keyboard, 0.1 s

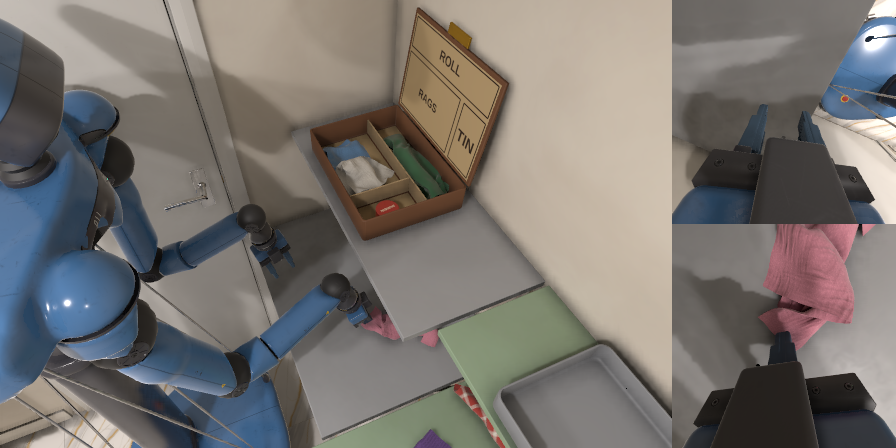R 22 1178 660, 34 93 13, 36 0 -93, 0. L -216 1094 787, 22 97 -1, -83 18 -52, 46. Base. Camera 1196, -4 75 65, 100 5 0

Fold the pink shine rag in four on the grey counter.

R> a11 s5
